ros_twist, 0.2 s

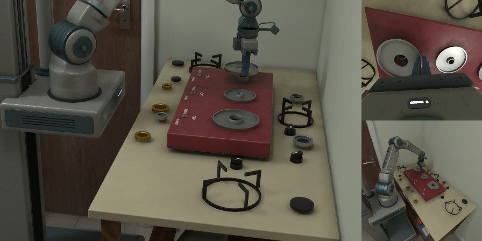R 572 235 936, 1 -1 -100, 24 -97 1, 3. Base. Camera 598 -1651 1627, -11 90 -42, 99 14 3

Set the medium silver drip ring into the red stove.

twist: {linear: {x: 0.003, y: -0.006, z: -0.014}, angular: {x: 0.02, y: 0.04, z: 0.02}}
gripper: {position: 0.000}
cmd_vel: {linear: {x: 0.000, y: 0.000}, angular: {z: 0.00}}
